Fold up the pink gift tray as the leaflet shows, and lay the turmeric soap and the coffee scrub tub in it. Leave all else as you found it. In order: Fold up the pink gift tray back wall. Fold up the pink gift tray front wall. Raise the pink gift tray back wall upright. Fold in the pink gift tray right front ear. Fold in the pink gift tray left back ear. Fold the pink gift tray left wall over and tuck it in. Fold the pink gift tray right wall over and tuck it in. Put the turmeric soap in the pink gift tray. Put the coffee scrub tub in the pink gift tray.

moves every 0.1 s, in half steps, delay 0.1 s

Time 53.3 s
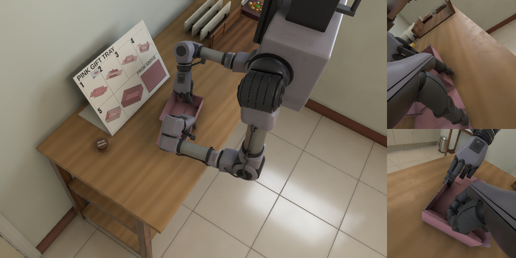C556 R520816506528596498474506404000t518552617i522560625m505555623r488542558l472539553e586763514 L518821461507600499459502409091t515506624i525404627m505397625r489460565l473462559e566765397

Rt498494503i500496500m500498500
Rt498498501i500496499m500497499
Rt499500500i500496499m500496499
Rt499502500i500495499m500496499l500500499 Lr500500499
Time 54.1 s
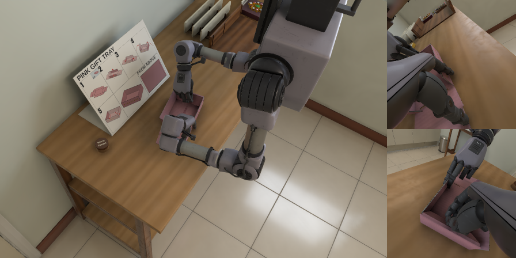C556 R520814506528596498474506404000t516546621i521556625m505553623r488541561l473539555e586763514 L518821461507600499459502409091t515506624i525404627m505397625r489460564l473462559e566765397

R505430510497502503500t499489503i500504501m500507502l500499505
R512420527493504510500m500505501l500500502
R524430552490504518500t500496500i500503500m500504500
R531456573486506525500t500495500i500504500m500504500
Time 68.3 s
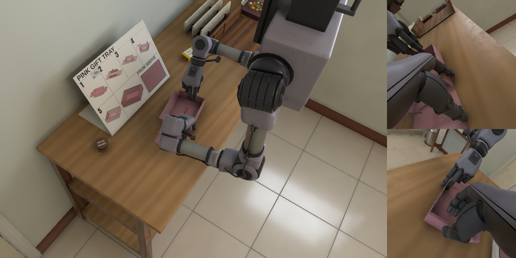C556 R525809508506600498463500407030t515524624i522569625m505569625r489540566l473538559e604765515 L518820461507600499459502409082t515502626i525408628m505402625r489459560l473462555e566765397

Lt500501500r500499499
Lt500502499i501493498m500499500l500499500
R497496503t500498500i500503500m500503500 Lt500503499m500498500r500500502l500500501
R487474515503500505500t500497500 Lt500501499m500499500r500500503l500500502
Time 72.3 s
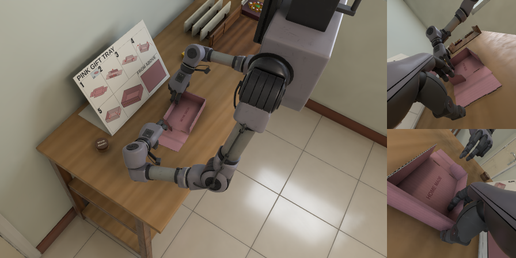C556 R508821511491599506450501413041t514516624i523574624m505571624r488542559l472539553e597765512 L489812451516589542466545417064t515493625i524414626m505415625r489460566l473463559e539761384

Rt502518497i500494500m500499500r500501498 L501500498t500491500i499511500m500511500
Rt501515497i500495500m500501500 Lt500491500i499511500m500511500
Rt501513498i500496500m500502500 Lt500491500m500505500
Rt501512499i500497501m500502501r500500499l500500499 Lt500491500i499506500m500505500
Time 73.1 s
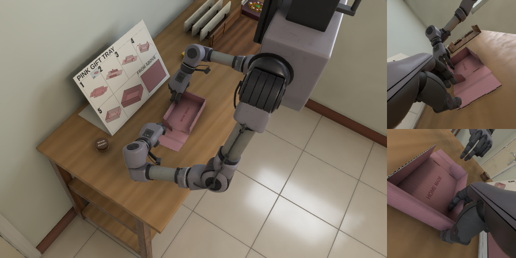C556 R508821511491599506450501413041t514516625i523574624m505571625r488543556l472540551e597765513 L489812451516590541466544417029t515475625i522432626m505432625r489460566l473462559e539761384

Rt501509499i500498501m500501500 L497520510500506500500r500500501l500500501
Rt501509499r500500501l500500501 L496526511500506500500r500500501l500500501
Rt501508499i500499501m500502500 L499524508
Rr500499502l500500502 L504518508i500499500
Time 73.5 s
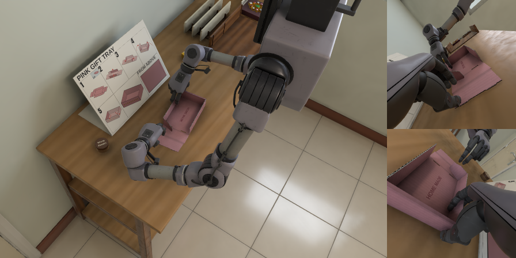C556 R508821511491599506450501413042t514516625i523574624m505572625r488543556l472540551e597765512 L488816453517590541463544418025t515473625i522433626m505433625r489460566l473463560e537761387

Rt501509499i500498501m500501500 L506508514
Rt501512499i500497501m500499500 L507500517
Rt501515498i500496501m500498500r500501499l500500499 L505498510
Ri500496500m500498499 L503496503
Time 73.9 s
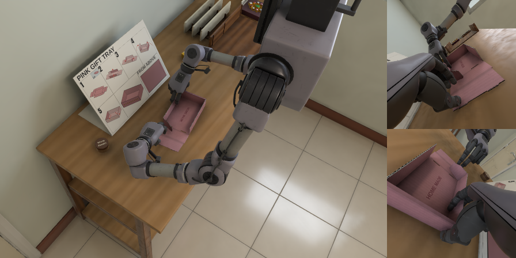C556 R508821511491599506450501413042t514516625i523574624m505572625r488542558l472540553e597765512 L490818456517590541463544418026t515473625i522432626m505433625r489460566l473463560e537762390

Rt501514498r500501498 L502492501
Rt501512498i500497500 L502490501
Ri500497501m500501501 L500488500
Rl500501499 L500484500
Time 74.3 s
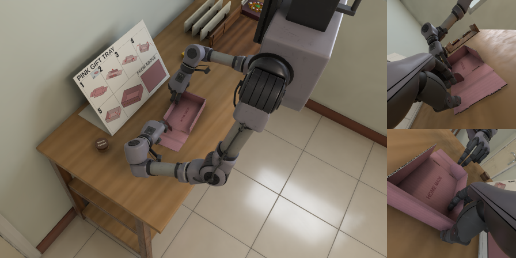C556 R508821511491599506450501413041t514516625i523574624m505571624r488543556l472540552e597765512 L490816457517590541463544418026t515473625i522432626m505433625r489460566l473463560e538762390

Rt501513498i500496501m500500501 L500482500
Rm500499499 L501480503
Rm500499499 L503478505
Rt501512499 L504478508
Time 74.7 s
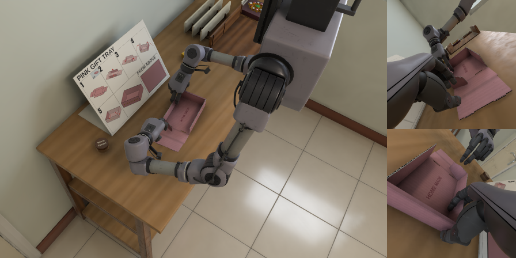C556 R507821511491599506450501413041t514516624i523574624m505571624r488543556l472541551e597765513 L490812457517590541463544418026t515473625i522432626m505433625r489460566l473463560e539762389

L507480511
Rt501513498 L508482515
L509484519
L510488522
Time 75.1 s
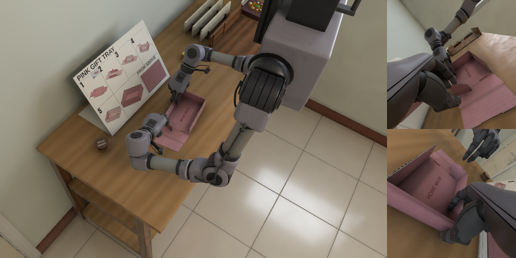C556 R507821511491599506450501413041t514516625i523574624m505571624r488543556l472541551e597765513 L492808460517590541463544418026t515473625i522432626m505433625r489460566l473463560e540762390

L510492520
L503498505
L491502482
L482510463
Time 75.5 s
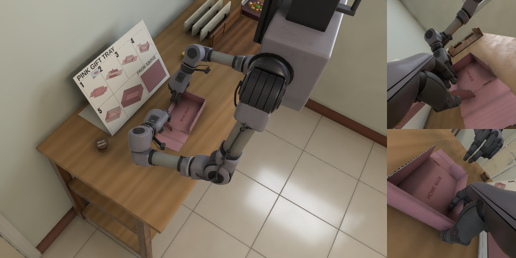C556 R508821511491599506450501413041t514516624i523574624m505571624r488543556l472541551e597765513 L493807463517590541463544418026t515473625i522432626m505433625r489460566l473463560e542763392

L479518453
L481528454
L483532461
L489526474
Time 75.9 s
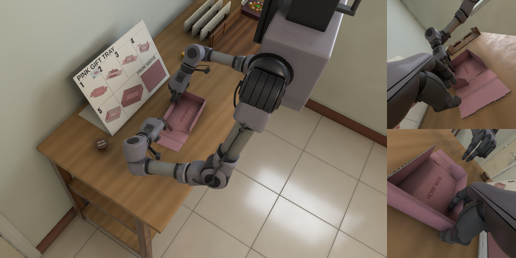C556 R507821511491599506450500413041t514516624i523574624m505571624r488543556l472541551e597765513 L489811454518590541463544418026t515473625i522432626m505433625r489460566l473463560e538761387

L493512487
hold
hold
hold
L501510498507500498500
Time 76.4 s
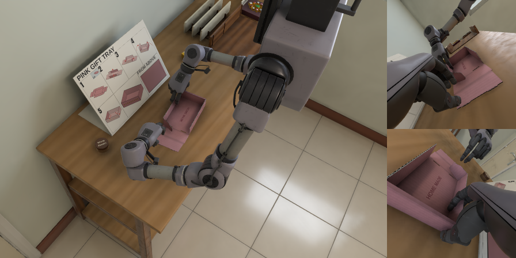C556 R507821511491599506450500413041t514516624i523574624m505571624r488543556l472541551e597765513 L488813452517590541463544418026t515473625i522432626m505433625r489460566l473463560e537761386

L501520498512500495500
L501524498510500495500
L500518500
L500510500
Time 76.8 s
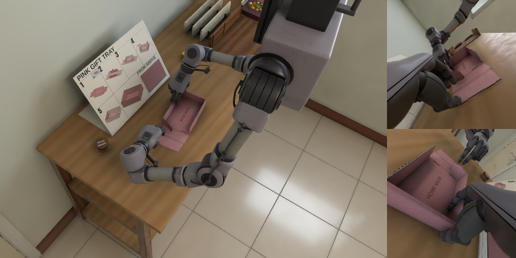C556 R507821511491599506450500413041t514516624i523574624m505571624r488543556l472541551e597765513 L488817452520587546464550421026t515473625i522432626m505433625r489460566l473463560e535761388

hold
hold
hold
L501504498496500501500
L502510501491498501500
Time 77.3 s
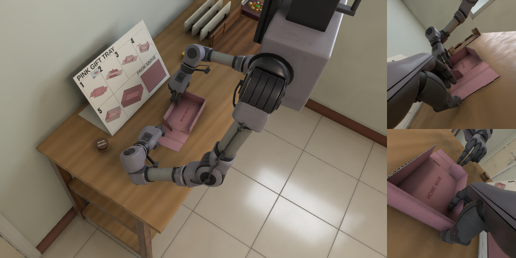C556 R507821511491599506450500413041t514516624i523574624m505571624r488543556l472541551e597765513 L488818453520586546464550421026t515473625i522432626m505433625r489460566l473463560e535761389

L506508508493498502500
L512504516t500502500
L511504518
Rt502516498i500496500m500499500 L510506516
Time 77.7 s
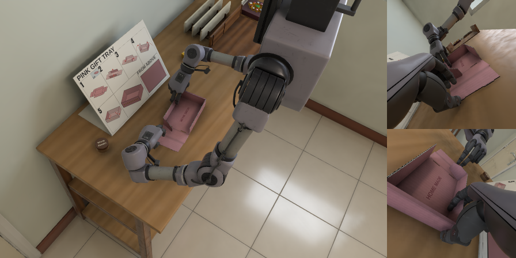C556 R507821511491599506450500413041t514515624i523573624m505571624r488543556l472541551e597765513 L489818453518589542464546419027t515475625i522432626m505433625r489460566l473463560e536761389

L509504511
L509500511t499495499
L507496511
L506490508t500491499
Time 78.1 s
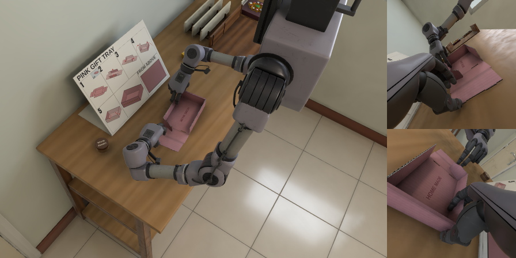C556 R507821511491599506450501413041t514515624i523573624m505570624r488543556l472541551e597765513 L489818455518589542464545418033t515480625i522432626m505433625r489460566l473463560e537761389

L506484508t501488499
L506480508t501486498
L505480512t502484498
Rt502514498i500497501m500501500 L506480514t502482497
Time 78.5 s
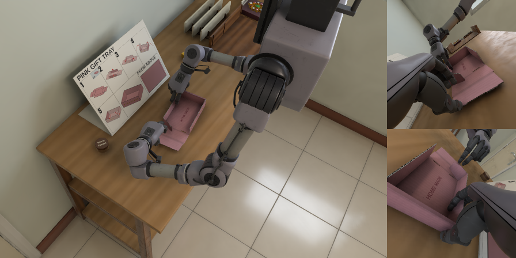C556 R507821511491599506450501413041t514515624i523573624m505570624r488543556l472541551e597765513 L490815455518589542464546418035t514482625i522432626m505433625r489460566l473463560e538762389

L509480519t502481497
L511482525t502480496
L514486530t502480496
Rt502518498i500496501m500499500 L517490533t502480496
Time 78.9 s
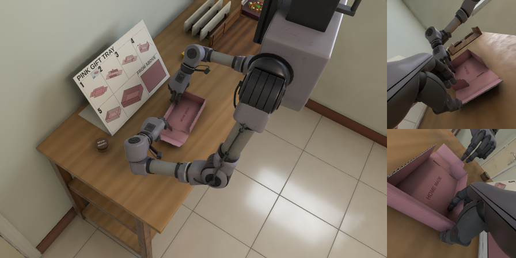C556 R507821511491599506450501413042t514515624i523572624m505570624r488543556l472541551e597765513 L490810457518589542464545418032t514479625i522432626m505433625r489460566l473463560e539762389

Rt502519498m500498500 L517500533t501486496
Rt502519497 L512500521t501496499
Rt502516497m500499500 L499500496t501501500
Rt501512498i500496500m500501500 L488504471t500505502
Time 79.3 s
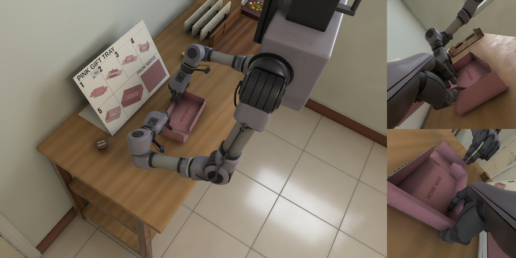C556 R508821511491599506450501413040t514517625i523574624m505570624r488543556l472541551e597765513 L493808463518589543465546419012t516460621i522432626m505433625r489460566l473463560e541763392

Rt501509499i500497501m500502501 L480514456t500507502
Rt501508499i500498501m500503501r500500501l500499501 L481522454t499508502
Ri500499501 L484530459t499508502
Rr500499502l500499502 L486532466t499508502
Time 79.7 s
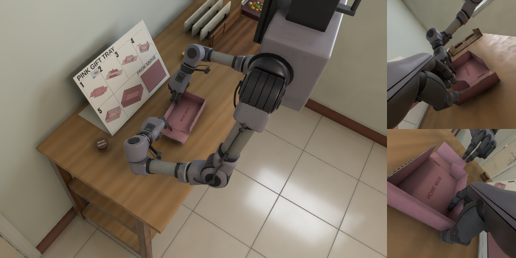C556 R507821511491599506450500413041t514516624i523573624m505571625r488543556l472541551e597765513 L490811456519588543465547419018t516466623i522432626m505433625r489460566l473463560e539762388

Rt501510499i500498501 L490520480
Rt501511499m500500499
Rt501513498i500497500m500499499r500501499l500500499
hold
